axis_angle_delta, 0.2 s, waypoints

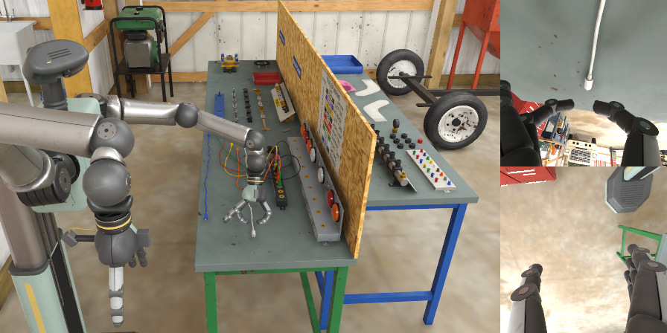R 340 -592 435, 0 0 -100, 0 100 0, 126, tips 0 -75 145, 23 74 147, 0 74 147, -23 74 147. L 629 106 49, -9 -48 -87, 100 0 -10, 25, tips 0 22 129, 23 -103 129, 0 -21 131, -23 -103 129. Base. Camera 537 -1236 1057, 5 87 -49, 100 -6 0

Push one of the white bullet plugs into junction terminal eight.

right position: 0.0 0.0 0.0
left position: 0.1 0.0 -2.7; rotation: -0.25 -0.74 0.63 0.3; gripper: 2.5; thumb: 0.0 0.0 0.0; index: 0.0 0.0 0.0; middle: 0.0 0.0 0.0
base: 0.0 0.0 0.0
